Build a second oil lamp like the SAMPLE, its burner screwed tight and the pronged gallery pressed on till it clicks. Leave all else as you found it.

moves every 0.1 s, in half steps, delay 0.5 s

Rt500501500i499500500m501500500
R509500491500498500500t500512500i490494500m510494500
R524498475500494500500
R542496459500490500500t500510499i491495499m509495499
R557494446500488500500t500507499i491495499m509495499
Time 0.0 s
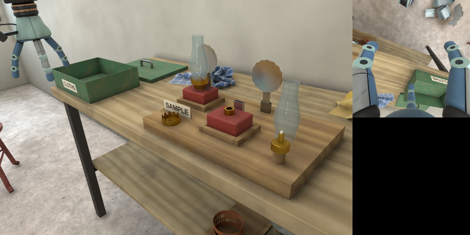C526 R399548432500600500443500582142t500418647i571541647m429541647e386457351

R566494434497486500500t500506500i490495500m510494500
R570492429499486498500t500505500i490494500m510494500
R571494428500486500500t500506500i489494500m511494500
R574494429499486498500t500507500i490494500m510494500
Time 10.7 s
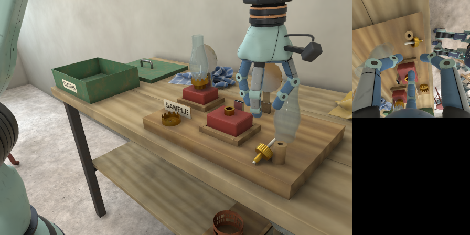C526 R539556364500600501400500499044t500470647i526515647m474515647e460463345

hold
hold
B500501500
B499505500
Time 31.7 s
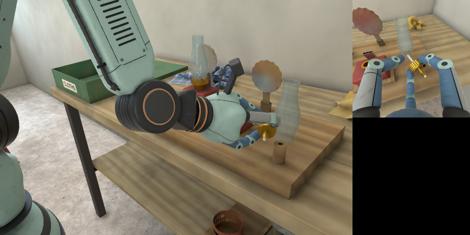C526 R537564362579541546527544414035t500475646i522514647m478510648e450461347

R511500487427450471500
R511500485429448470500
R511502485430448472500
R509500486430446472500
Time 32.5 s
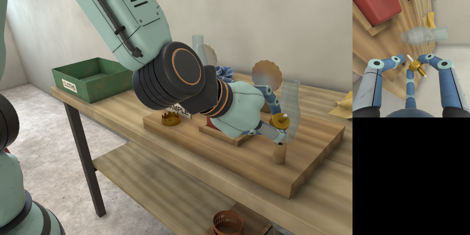C526 R540563358570557543570435470035t500475646i522514647m478510648e446459347

hold
hold
R500502500
R500504500
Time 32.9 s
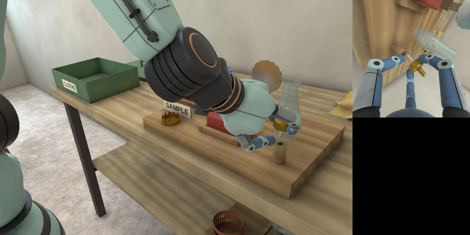C526 R542564355566564540556423531034t500475646i522514647m478510648e446459346

R500508500
R500510500
R497510500
R497510500
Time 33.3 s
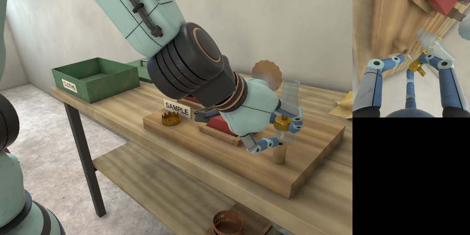C526 R543563354565565539550424542034t500475646i522514647m478510647e446459346

R500512500
R500514500
R500508500
hold
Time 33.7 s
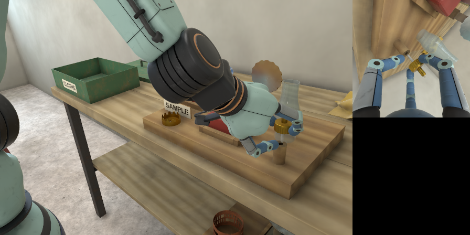C526 R543565354565565539550424542034t500475646i522514647m478510647e447459346

hold
R500506500
R500512500
R500516500
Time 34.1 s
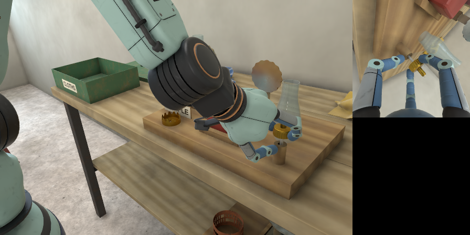C526 R542568354565565539550424542034t500475646i522514647m478510647e449460346

R500516500
R500516500
R500514500
R500510500498500501500
R500510500
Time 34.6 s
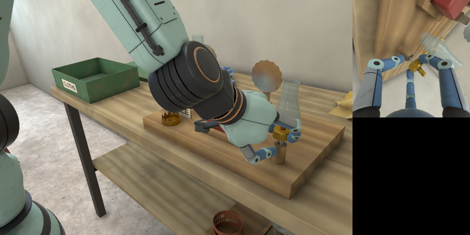C526 R542569354565565539550424542034t500475646i522514647m478510647e450460346

R500510500498500504500
R500508500496500505500
R500504500
hold
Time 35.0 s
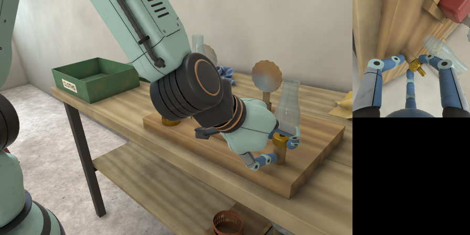C526 R542572354565565539550424542034t500475646i522514647m478510647e453462345

hold
hold
R501498502498498504500i496499499m501501500
R501498502494496509500i499500500m501500500
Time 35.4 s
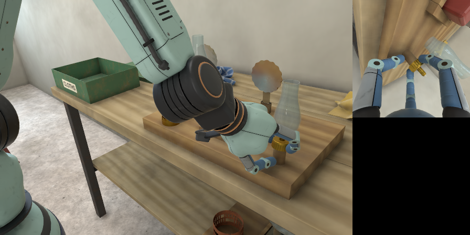C526 R542575354563567538552426543034t500475646i522514647m478510647e454462345

R502496503489496515500t500498500i502501500m498501500
R504492505484494522500t500495500i504503500m497503500
R505492504480492527500t500494500i506504500m493507499
R507492502478490528500t500495500m495507499
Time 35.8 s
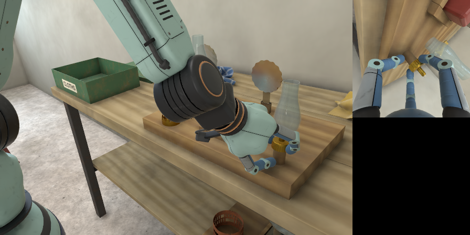C526 R542575354563567538552427544034t500475646i522514647m478510647e454462345

R508492504477490529500i502500500m497504499
R508492504475490530500m500501500
R508494504475490530500m501500500
R508496504475490533500
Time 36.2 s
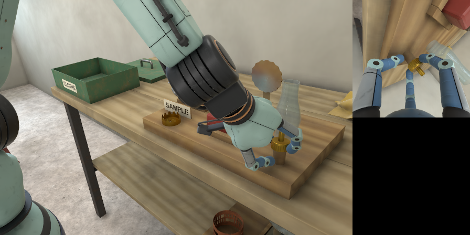C526 R542574355554577535558436551039t500473646i524515647m475510648e452461346

R509498506475490533500
R509498506474492532500
R508498504477494526500
R506500505484494519500
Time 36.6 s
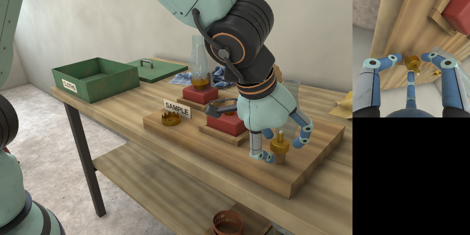C526 R543572356534591524565459565049t500468646i528517647m471516647e454463348

R502500503493496510500
hold
hold
hold
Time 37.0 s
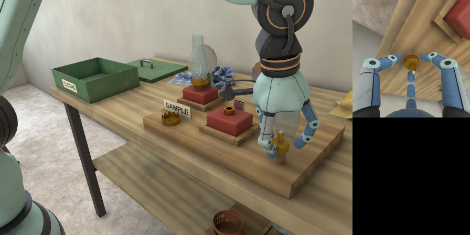C526 R545572356509599507566489574049t500468646i528516647m472516647e463468351

R498502501t500505500i495497500m505498500
R497504502
Rt500505500i495497500m505497500
Rt500505500i495497500m505497500
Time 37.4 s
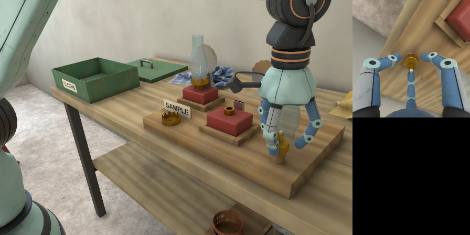C526 R545572357500600500564500576049t500468646i528516647m472516647e467472352

Rt500505500m504497500
Rt500507498i489494496m510494496
Rt500514494i481489490m518489490
Rt500509496i488493494m513493494
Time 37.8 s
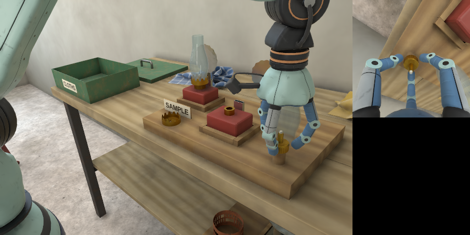C526 R545572357500600500564500576040t500472646i524514647m476514647e467472352

R499496498t500507497i492495496m510495496
R499482498m509495496
R500462500
R500438500
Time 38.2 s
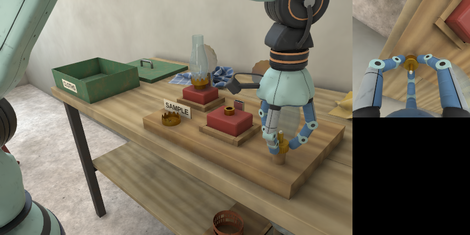C526 R545572357500600500564500576030t500477646i519511646m480511646e467471352

R500426503500496500500i491494496m510494496
R490436517500474500500t500508497
R482454536498448501500
R474470549498424501500
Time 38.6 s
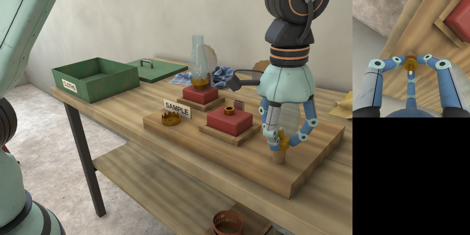C526 R545569357500600500564500576029t500477646i519511646m480511646e466471352

R470480554501406502500t500509496i489493495m512493495
R470484557501398502500t500510496i488493494m513493494
R470486557501398502500t500512495i486492493m514492493
R470488557501398502500
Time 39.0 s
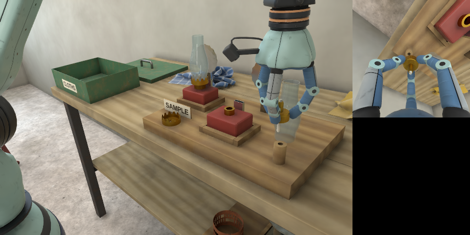C526 R543555359501600500553500585029t500477646i519511646m480511646e461467352

R468490555500400500500
R470492551500398500500
R473494547501398502500
R478496541501398502500
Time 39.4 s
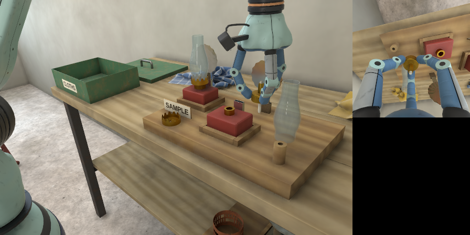C526 R537551371500600500485500599028t500477646i519511646m481511646e456465355

R483498535503402500500
R486502525503416500500
R490504517500434500500
R496504508500464500500t500511495i487491493
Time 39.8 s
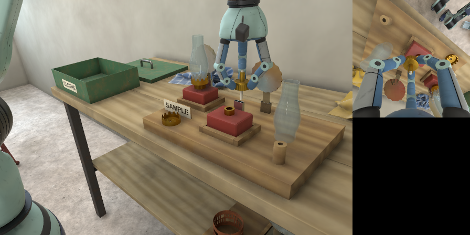C526 R530549383500600499420500560028t500478646i518511646m481511646e451463357

R500502503500488500500
R500500500t500509496i490493495m511493495
Rt500508497i491494496m510494496
R500502500
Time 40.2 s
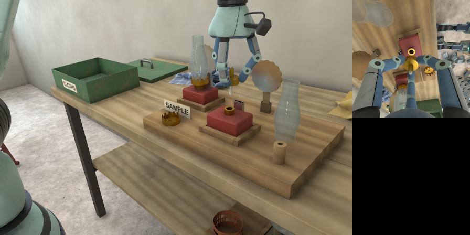C526 R526549390500600500400500491028t500478646i518511646m481511646e449462359

R499514498m511493495
R500528497
R500538497m510493495
R499540498m510494495
R500538500
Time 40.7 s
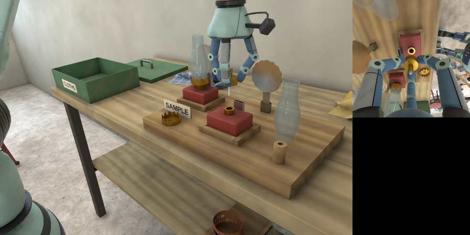C526 R526549391500600500401500486028t500477646i519510646m481511646e449462359

R500534500
R500526500
R498516501
R500508500
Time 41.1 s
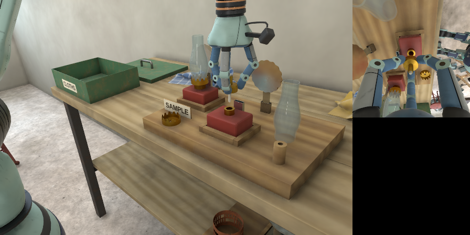C526 R526555390500600500401500486029t500477646i519510646m480511646e450463360

hold
hold
hold
R499502498
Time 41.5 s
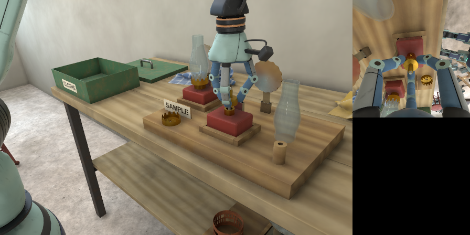C526 R526562390500600500401500486029t500477646i519510646m480511646e453464361

R499506498
R500508500
R498508501
R498512501
R500514500
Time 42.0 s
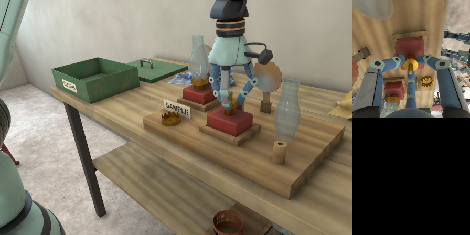C526 R526563390500600500401500486029t500477646i519510646m480511646e453465361

hold
hold
Rt500510496i489492495m512492495
Rt500509496i491493496m511493495
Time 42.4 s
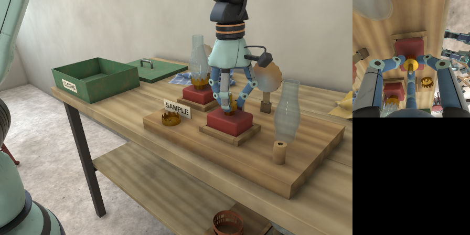C526 R526565390500600500401500486029t500477646i519510646m480511646e453465361

Rt500507497i493495497m508495496
Rt500502499i498498499m503498499
Rt500499500i501501500m499501500
Rt500497500i503502500m498502500
Rm498501500
R500502500
R500500500i502501500
R501490502m499501500
R501482502t500499500i502501500
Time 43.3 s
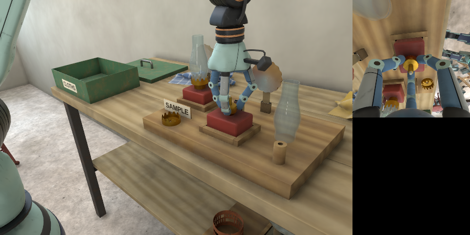C526 R526566390500600500401500486031t500476646i520511646m479512646e454465361

R501488502t500499501
Rt500499501
R500500500
Rm499501500
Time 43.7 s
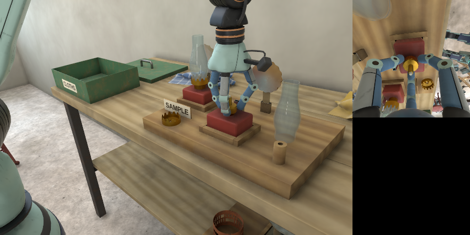C526 R526567390500600500401500486035t500474646i522512646m478512646e454465361

Rt500505500i496498500m504498500
Ri492496500m504498500
Rt500505500i495497501
Rt500505500i496498500m504498500
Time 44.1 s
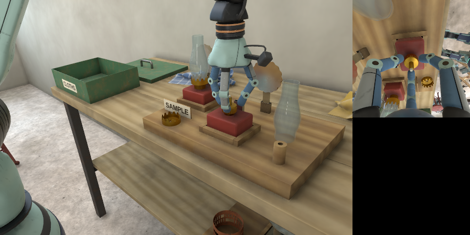C526 R526564390500600500401500486038t500473647i524513646m477513646e453465361

Rt500501500i499499500m501499500
Rt500510495i487492493m512493494
Rt500519490i476486485m523487486
Rt500517492i479488488m520488489
R501504502500504500500t500508496i487492493m512493494
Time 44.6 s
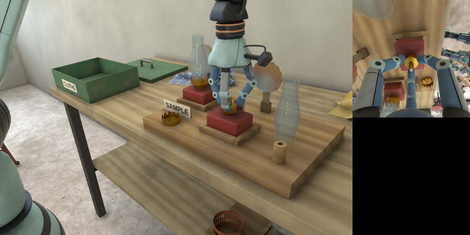C526 R526564390500600500401500486029t500478647i519511647m480512647e453465361

R501504502500530500500t500508496i486492492m513493493
R501504502500558500500i485492491m514492492
R501504502500584500500t500509496i484491491m515491492
R503504500500600500500t500510495i483491490m516491491
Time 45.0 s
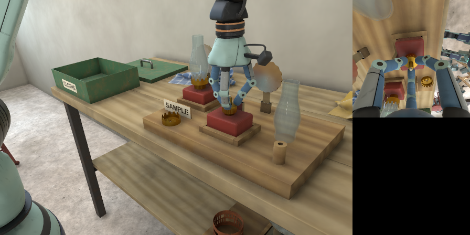C526 R526564390500600500401500486019t500484644i516509645m484509645e453465361

R502504499500608500500t500511494i482490489m517490490
R502504499500610500500t500512494i481489488m518489489
R502504499500608500500t500513494i480489488m519489489
R502504499500610500500t500514493i479488487m520488488
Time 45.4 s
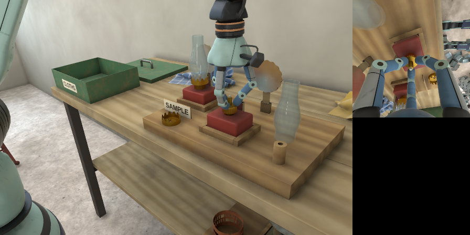C526 R526564390500600500401500516019t500484644i516509645m484509645e453465361

R502504499500610500500i478488486m521488487
R502506499500608500500t500515492i477487485m522487486
R502506499500610500500t500516491i476487484m523487485
R500504500500610500500i475486483m524486484
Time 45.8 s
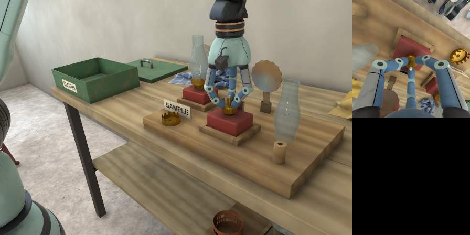C526 R526564391500600500443500582019t500484644i516509645m484509645e453465361

R500506500500610500500t500517490i474486482m524485483
R499506498500610500500t500518489i474485481m525485482
R500506497500610500500t500519489i473485480m526485481
R499504498501608502500
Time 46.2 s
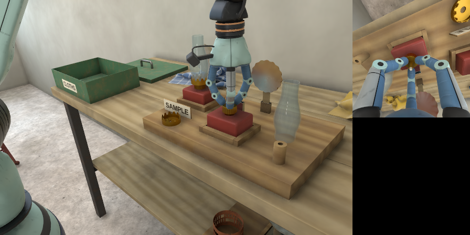C526 R526564391500600500521500598019t500484644i516509645m484510645e453465361

R500504500500608500500
R500504500498610501500
R499506498500610500500
R499506498500610500500
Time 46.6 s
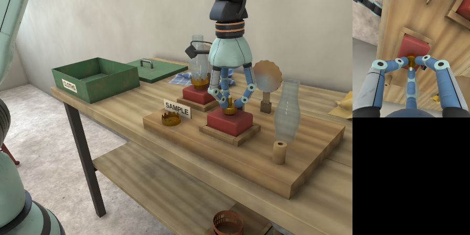C526 R526564391501600500586499551019t500484644i516509645m484510645e453465361

R499504498500608500500
R500504500500610500500
R498506501500610500500
R498504501500608500500
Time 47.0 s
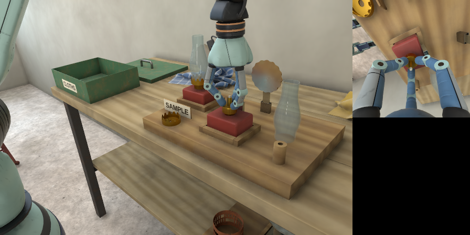C526 R526564390500600500596500473019t500484644i516509645m484510645e453465361

R500504500500610500500
R500504500500610500500
R498504501500610500500
R498506501500608500500
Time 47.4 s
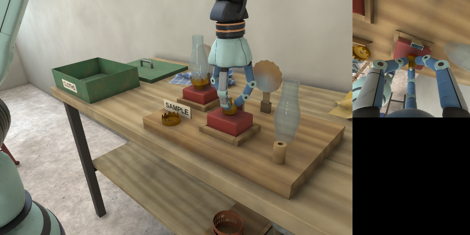C526 R526564390500600500546500411019t500484644i516509645m484510645e453465361

R500506500500594500500
R500504500500574500500
R501504502500542500500
R501504502500516500500
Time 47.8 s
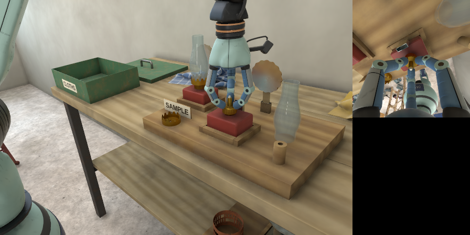C526 R526564390500600500466500406019t500484644i516509645m484510645e453465361

hold
hold
Rt500518490i473485481m526485482
Rt500512493i480489487m519489488
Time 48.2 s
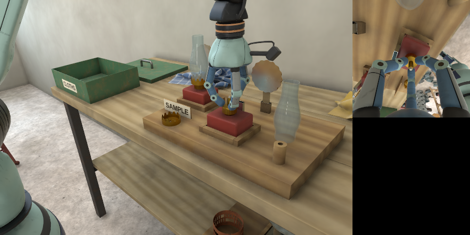C526 R526564390500600500418501443019t500484644i516509645m484510645e453465361

Rt500499499i495498497m504497497
Rt500490502i507504501m494503501
Rt500488503i509505502m492505502
Rt500487504i510506503m490505503
R500502500t500494501i505503501m494503501
Rt500499500i501501500m499501500
Rt500501500m501500500
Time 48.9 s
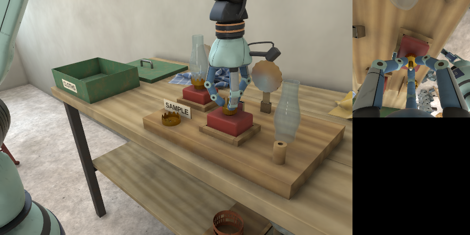C526 R526564390500600500416500446020t500483644i516509645m484509645e453465361

R500494500t500502500
R500488500500494500500t500501500
R500490500500470500500
R500494500500440500500
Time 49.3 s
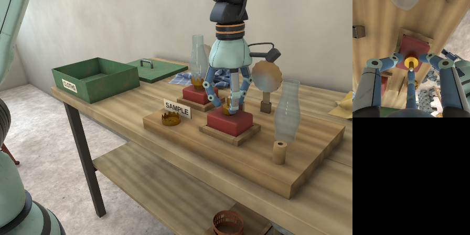C526 R526565390500600500416501446042t500471647i525514647m475514647e453465361

R500498500500414503500
R500500500500396503500
R500502500500388500500
R500500500502388499500
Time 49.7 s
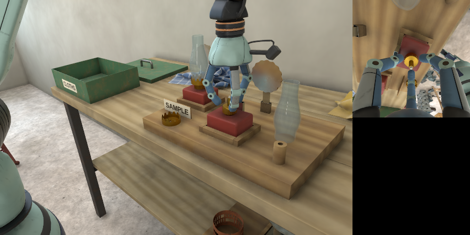C526 R526563390501600500419501442040t500472647i524514647m476514647e453464361

R500500500502390499500
R500500500500388500500
R500500500500388500500
R500500500501388502500
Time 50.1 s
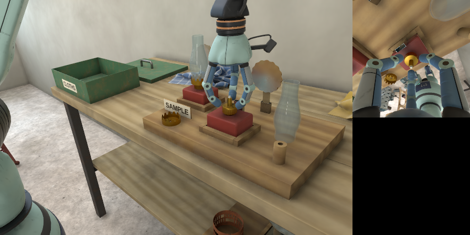C526 R526563390500600500473500404040t500472647i524514647m476514647e453465361

R500500500501388502500
R500500500500390500500
R500500500500388500500
R500500500500390500500
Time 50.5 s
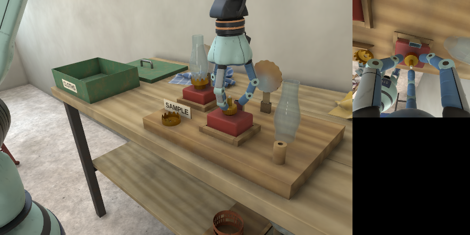C526 R526563390500600500554500416040t500472647i524514647m476514647e453464361

R500500500500390500500
R500500500500388500500
R500500500500388500500
R500500500500388500500
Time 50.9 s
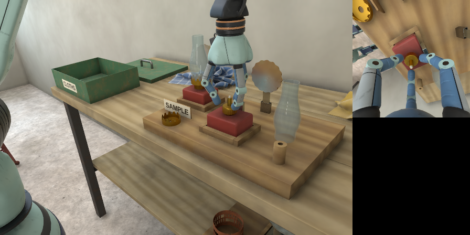C526 R526563390500600500599500485040t500472647i524514647m476514647e453464361

R500500500500388500500
R500500500500388500500
R500500500500390500500
R500500500500390500500
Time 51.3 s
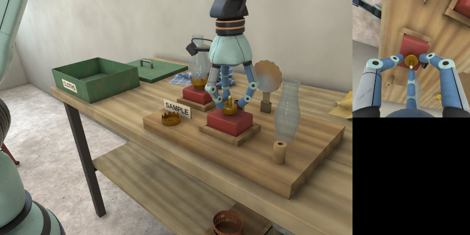C526 R526563390500600500577500564040t500472647i524514647m476514647e453464361

R500500500500388500500
R500500500500390500500
R500504500500404500500
R500508500500424500500
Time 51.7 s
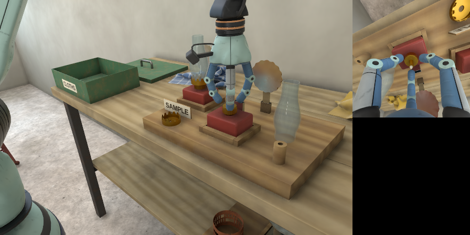C526 R526563390500600500503500600040t500472647i524514647m476514647e453464361

R500510500500458500500
R500508500500486500500
hold
R500502500500500500500
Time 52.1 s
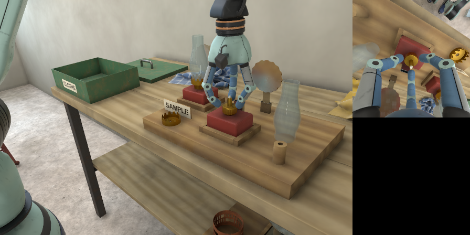C526 R526563390500600500429500570040t500472647i524514647m476514647e453464361

hold
hold
Rt500506500i495497500m504497500
Ri491495500
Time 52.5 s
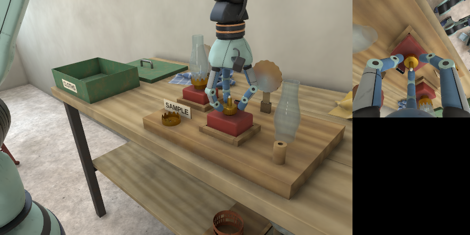C526 R526564390500600500413500549040t500472647i524514647m476514647e453465361

Rt500506500i496497500m505497500
Ri495497500m505497500
Rt500502499i498499499m501500499
Rt500511495i486492493m512493494
Rt500519491i477487486m522488487
Rt500522488i473484482m526485483
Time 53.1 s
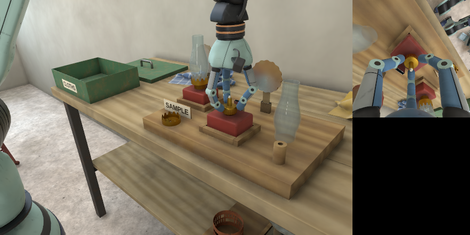C526 R526565390500600500413500549032t500477647i521512647m479512647e453465361

R500502500500504500500t500514493i481489489m518489490
R500504500500528500500t500512494i480489488m519490489
R500506500500556500500t500513494i479489488m520489489
R500506500500580500500t500514493i478488487m521489488
R500506500498596501500t500515492i477488486m521488487
